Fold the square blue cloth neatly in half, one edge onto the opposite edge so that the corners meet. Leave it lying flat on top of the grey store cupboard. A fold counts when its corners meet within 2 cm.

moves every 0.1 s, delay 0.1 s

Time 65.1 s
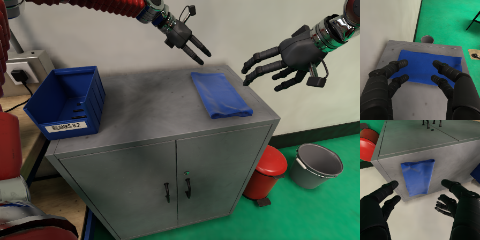C542 R555556359467582547406473481089t518447646i518552646m482552646r482447646e612532262 L517559411571567522530500405050t518534647i518467647m482467647r482533647e422500337

hold
hold
hold
hold
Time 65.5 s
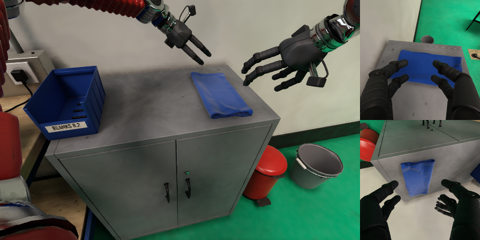C542 R555557359467582547406473481089t518447646i518552646m482552646r482447646e612532262 L517559411571567522530500405050t518534647i518467647m482467647r482533647e422500337

hold
hold
hold
hold
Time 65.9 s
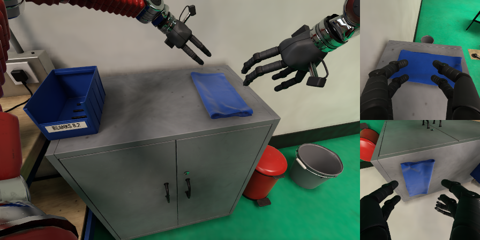C542 R555557359467582547406473481089t518447646i518552646m482552646r482447646e612532262 L517559411571567522530500405050t518534647i518467647m482467647r482533647e422500337

done
